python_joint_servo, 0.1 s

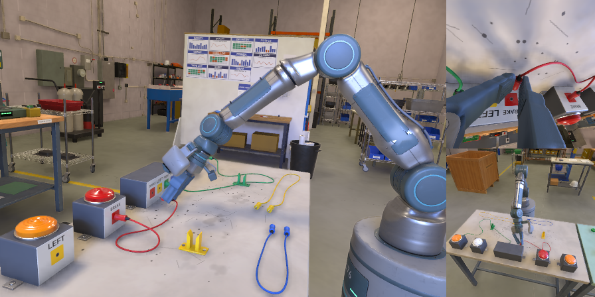R joints 9 35 97 38 22 -25, 725 -48 38, 52 15 -84, 19 94 29, 12. Torso joints 95. Base. Camera 546 781 384, 3 -98 -22, -100 -5 7
arm.servo_j([0.151, 0.611, 1.693, 0.660, 0.384, -0.436])
arm.gripper.move(0.012)
torso.move(0.095)
base.move(0.000, 0.000, 0.000)

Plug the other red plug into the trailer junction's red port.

arm.servo_j([0.151, 0.626, 1.646, 0.614, 0.410, -0.387])
arm.gripper.move(0.000)
